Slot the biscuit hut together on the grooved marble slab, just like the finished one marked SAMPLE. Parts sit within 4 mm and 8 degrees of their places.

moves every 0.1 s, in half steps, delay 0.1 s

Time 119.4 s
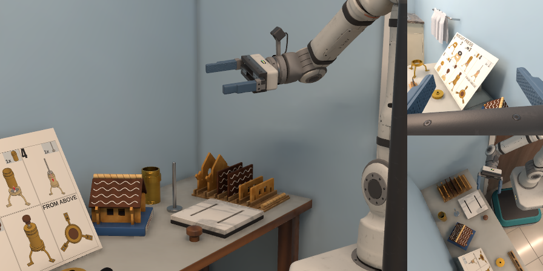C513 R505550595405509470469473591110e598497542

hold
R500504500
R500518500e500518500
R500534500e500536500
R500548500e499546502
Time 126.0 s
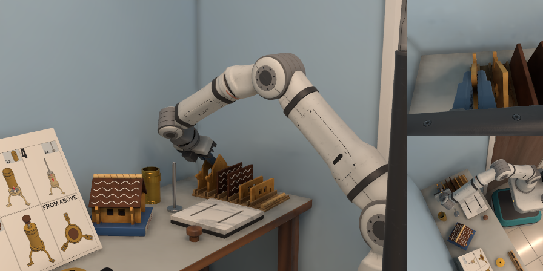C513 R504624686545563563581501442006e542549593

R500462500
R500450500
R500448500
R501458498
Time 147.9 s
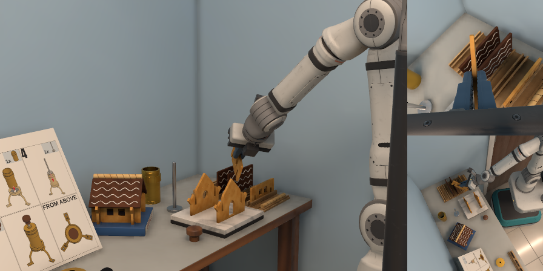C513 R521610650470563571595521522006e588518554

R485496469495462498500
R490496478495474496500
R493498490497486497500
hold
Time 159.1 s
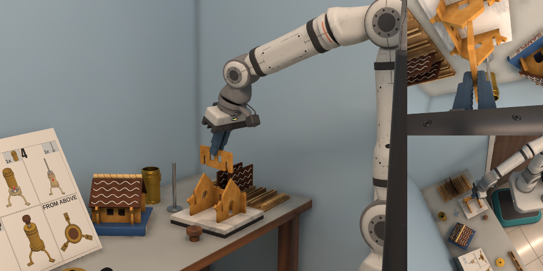C513 R505602618472591531426500432006e592517548

R479552473499474502500
R491532487498488499500
R498512495
R500502500500498500500
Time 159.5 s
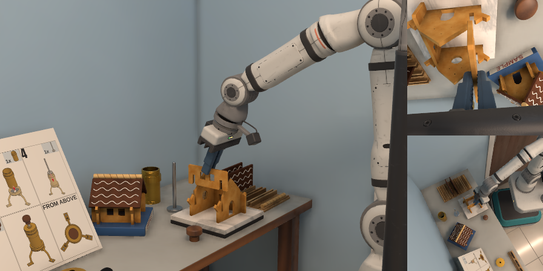C513 R501611613467591525439500421006e589517550

hold
R500500500499500502500
hold
hold
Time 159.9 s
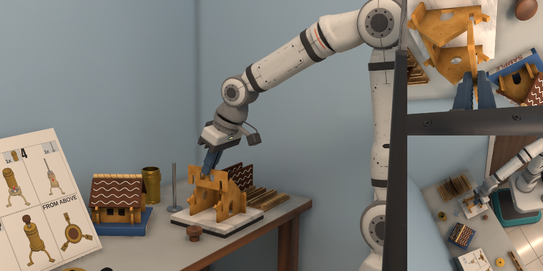C513 R501611613466591525439499421006e589517550

R500510500
R499520497
R499526497
R500524500
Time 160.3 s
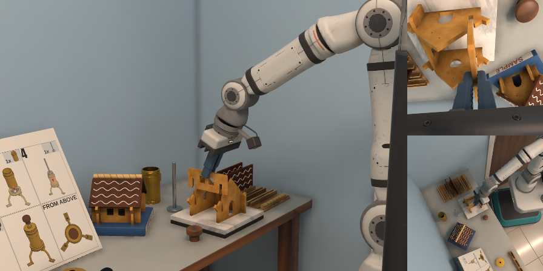C513 R501614613466591525439499421006e588517551

R500524500
R500522500
R500524500
R500526500
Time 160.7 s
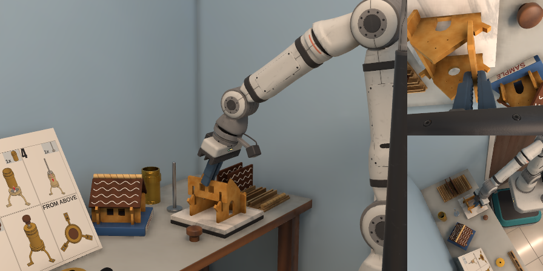C513 R500619613466591525439499421006e586518552

R500528500
R500524500
R500520500
R500518500
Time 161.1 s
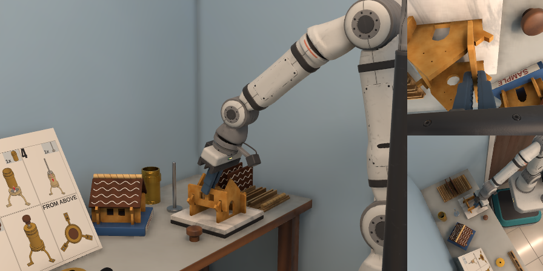C513 R501624613466591525439499421006e584518554

R501522498
R501524498
R500522500
R500518500
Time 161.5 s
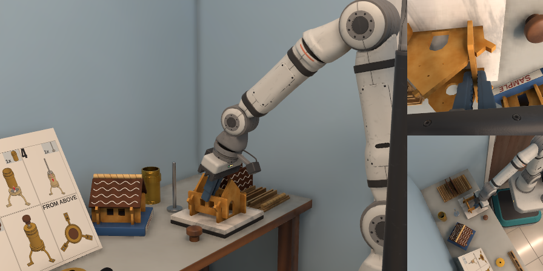C513 R501629613467591525439499421006e581519556

hold
R500504500
hold
hold
R500500500500498500511
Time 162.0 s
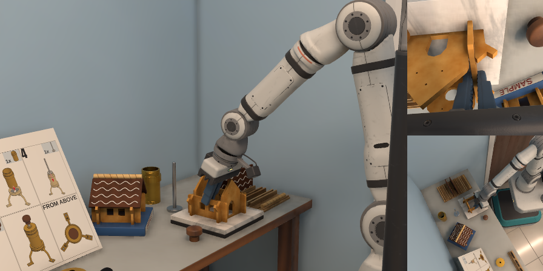C513 R500630613466591525439499421006e580519557

hold
hold
hold
hold
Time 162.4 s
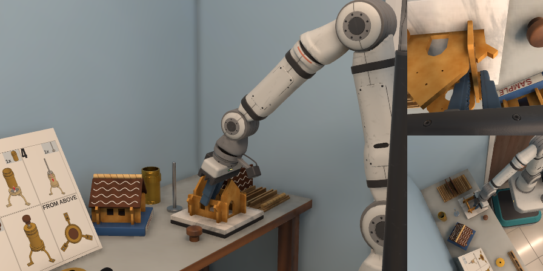C513 R500630613466591525440499420017e580519557

hold
R500492500
R502478501500502500500
R503458508498508499500
R506438520494516499500
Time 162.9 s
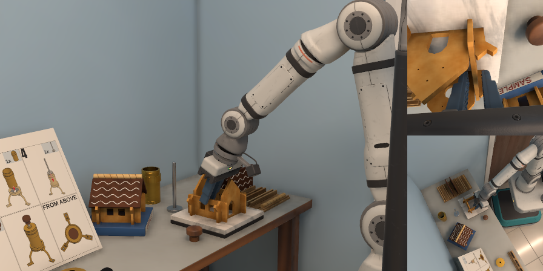C513 R501629613466591525439499421017e581519556

R511426540486532498500
R519422561477548496500
R520428577474560495500
R524440583474564495500
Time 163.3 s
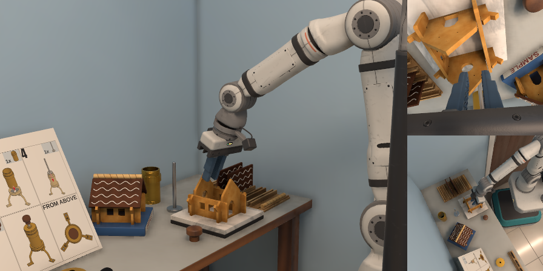C513 R503615620473593523424493435017e584518555

R523456585472564494500
R524472588472562494500
R523488589474562495500
R523500589473564497500
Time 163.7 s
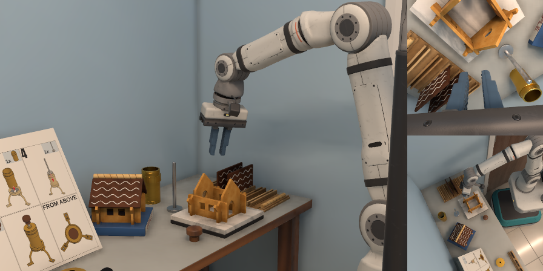C513 R507605638484598513404488477017e578521565

R523512589473564497500
R522524593474564495500
R520538588474562495500
R518552581476558496500
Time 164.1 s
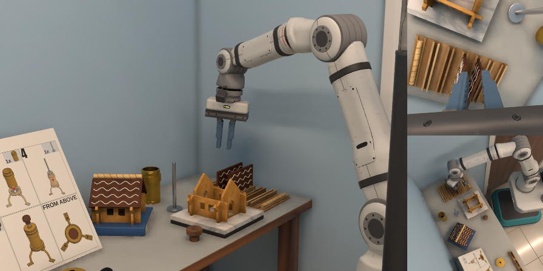C513 R512607656490600499403491524017e570528583

R514560566479548497500
R509560544486534498500
R505542522492520499500
R503520508
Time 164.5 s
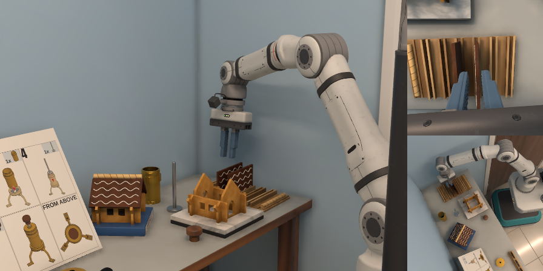C513 R515618670491599486417500556017e566539599

hold
hold
hold
hold
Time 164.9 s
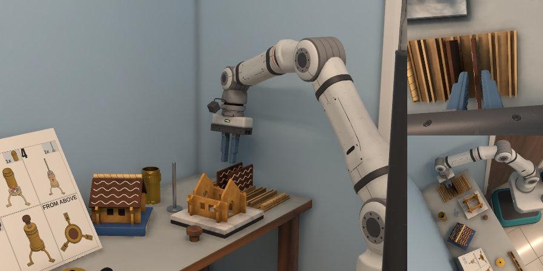C513 R515620671490598486419501559017e566540601

R498508499499498502500
R496520498
R496530498
R497534497
R499530497
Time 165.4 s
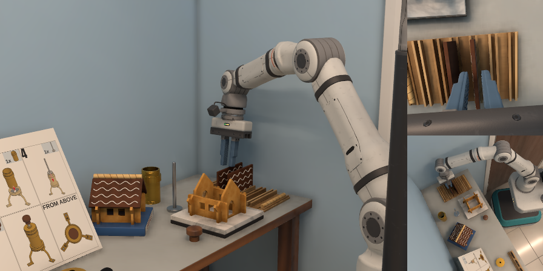C513 R515624671490598485419500558017e565541602

R500524500
R501516498
R501512498
hold
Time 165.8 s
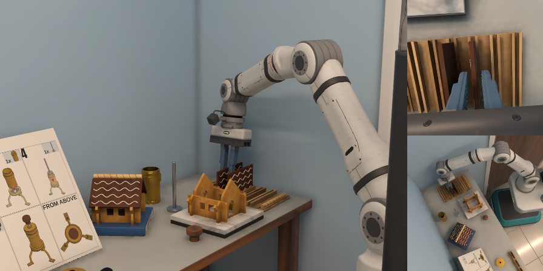C513 R514629671490598485419500558017e564542603

hold
R500500500500500500490
hold
hold
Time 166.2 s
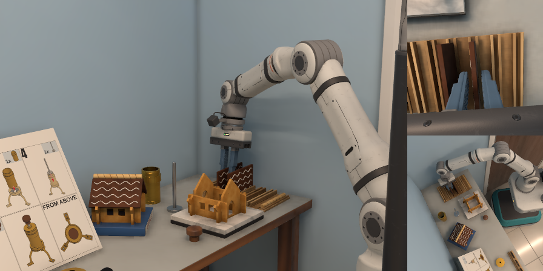C513 R514630670490598485419500558017e564542603

hold
R500496500
R500486500
R500472500
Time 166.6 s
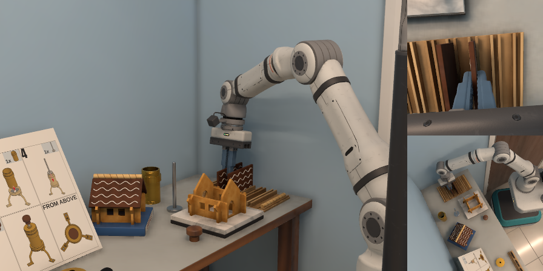C513 R514630670490598485419500558005e564542603

R500450500
R500430500
R500426500
R501438498
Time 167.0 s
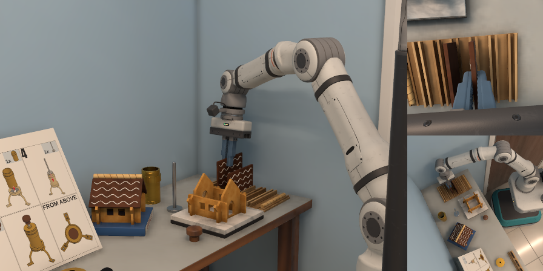C513 R514621671490598485419500558005e565540601

R501464498
hold
R500500500
hold
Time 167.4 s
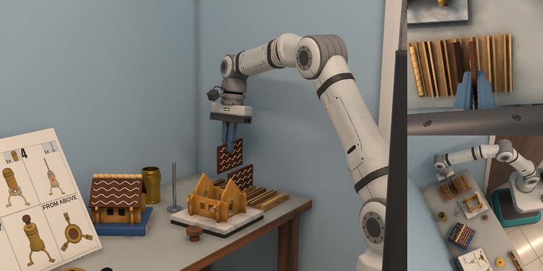C513 R514612670490598485419500558005e566539599

R499496497499502502500
R498478486494512499500
R496454470486526498500
R490436454477540496500
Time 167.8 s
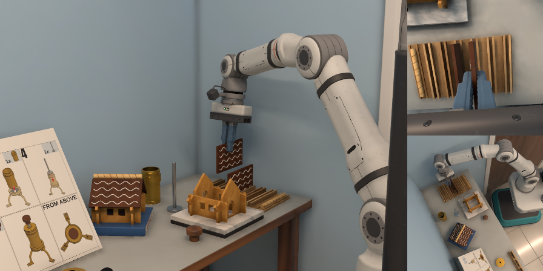C513 R514611669489598484420501561005e566539599

R488430444471550496500
R487434437469554495500
R487442432468554494500
R485456427468554494500
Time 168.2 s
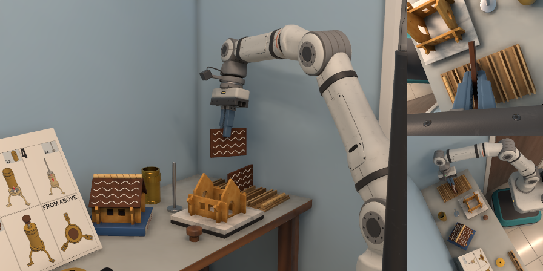C513 R512598659485594470444516581005e568536596

R482470424469554497500
R481484421469556497500
R481496421469556495500
R481512426468554494500
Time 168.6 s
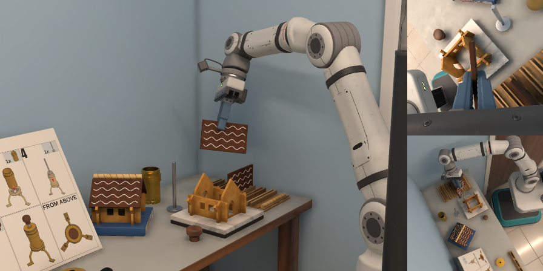C513 R508591643474587458479537590005e571531588

R480526427468554494500
R482542433469554497500
R485554441469554495500
R486564452471552496500
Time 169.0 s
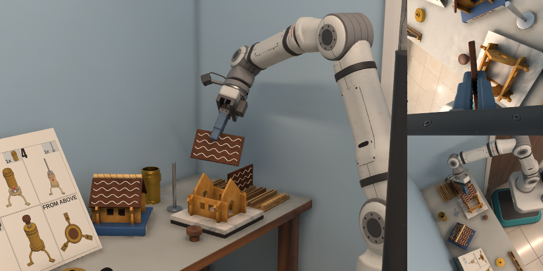C513 R504596628459578452515557581005e575526580

R487568461473548497500
R492562470479536497500
R496550480486522498500
R497530492494510499500
